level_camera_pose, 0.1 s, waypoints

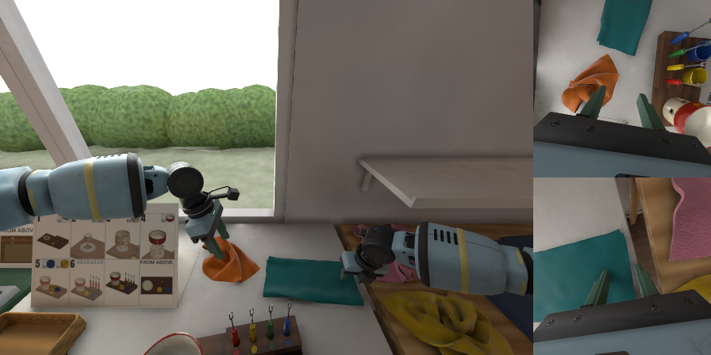R 274 559 350, -3 98 20, 100 5 -7, 43. L -120 388 335, 29 96 -1, -1 -1 -100, 55. Base. Head 0 29. Camera 577, 0 48 88, 100 0 0
R569640338497598520600505493043 L470597334529596499499499400055 B500500500 E500500

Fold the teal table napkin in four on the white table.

R569641338497598520600505493043 L470597334528596499499499400055 E499501
